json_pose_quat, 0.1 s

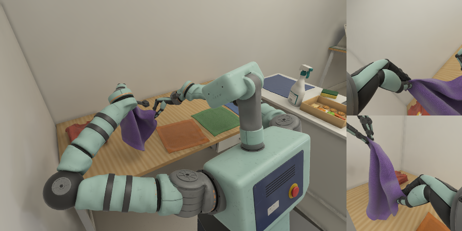R 565 90 1007, -6 66 -75, 97 21 11, 0, tips 12 32 105, 18 41 105, 4 41 105. L 573 216 1133, 58 -15 -80, -77 20 -60, 0, tips 13 -31 105, 18 -43 106, 6 -43 104. Base. Camera -162 439 1523, 71 -44 -55, -55 -83 -4
{"right": {"position": [0.565, 0.090, 1.007], "rotation": [0.241, -0.569, -0.741, -0.261], "gripper": 0.000, "thumb": [0.012, 0.032, 0.105], "index": [0.018, 0.041, 0.105], "middle": [0.004, 0.041, 0.105]}, "left": {"position": [0.573, 0.216, 1.133], "rotation": [0.192, -0.581, 0.749, -0.253], "gripper": 0.000, "thumb": [0.013, -0.031, 0.105], "index": [0.018, -0.043, 0.106], "middle": [0.006, -0.043, 0.104]}, "base": [0.000, 0.000, 0.000]}

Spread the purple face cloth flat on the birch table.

{"right": {"position": [0.557, 0.091, 1.017], "rotation": [0.207, -0.572, -0.751, -0.257], "thumb": [0.018, 0.068, 0.084], "index": [0.014, 0.018, 0.091], "middle": [0.004, 0.029, 0.099]}, "left": {"position": [0.568, 0.230, 1.121], "rotation": [0.177, -0.586, 0.756, -0.233], "thumb": [0.017, -0.066, 0.086], "index": [0.015, -0.018, 0.092], "middle": [0.004, -0.035, 0.099]}, "base": [0.000, 0.000, 0.001]}
